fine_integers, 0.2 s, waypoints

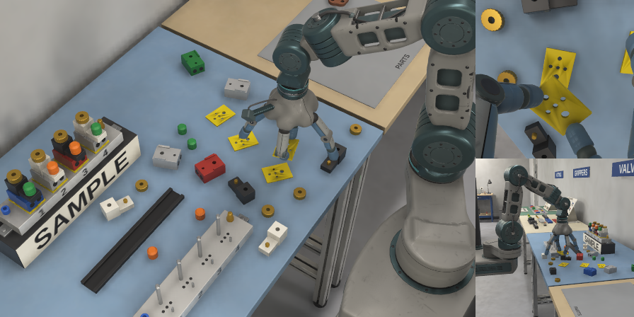R 424 -68 95, 0 -1 -100, 29 -96 1, 39, tips 0 -28 156, 98 0 155, 0 30 157, -98 0 155. Base. Camera -19 742 1149, 37 -52 -77, -82 -57 0
42391,-6808,9476,31006,4640,-29,3940,0,-2847,15630,9791,0,15543,0,2993,15658,-9779,0,15534,0,0,0

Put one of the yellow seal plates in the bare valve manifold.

42439,-702,10159,30233,8421,-34,2472,0,-1716,15188,9846,0,15542,0,1087,14849,-9846,0,15505,5,0,-1
